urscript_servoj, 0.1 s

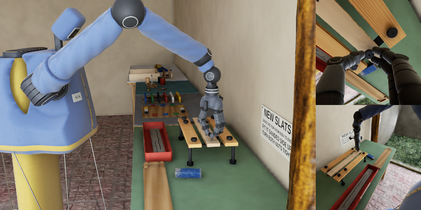R joints 127 15 -133 96 -54 32 -159, 808 -57 155, -1 1 -100, 84 -54 -1, 16, tips 0 -20 176, 15 19 177, -15 18 178. Torso joints 599. Base. Camera 925 -1608 650, -22 95 -23, 97 22 -3
servoj([2.2166, 0.2575, -2.3248, 1.6827, -0.9390, 0.5663, -2.7803])
rq_move(228)
set_thumb([0.000, -0.020, 0.176])
set_index([0.015, 0.019, 0.177])
set_middle([-0.015, 0.018, 0.178])
set_torso([0.599])
set_base([0.000, 0.000, 0.0000])

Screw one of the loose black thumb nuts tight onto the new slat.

servoj([2.2181, 0.2578, -2.3297, 1.6848, -0.9316, 0.5597, -2.8050])
rq_move(252)
set_thumb([0.000, -0.008, 0.171])
set_index([0.015, 0.009, 0.174])
set_middle([-0.015, 0.007, 0.174])
set_base([0.000, 0.000, -0.0001])
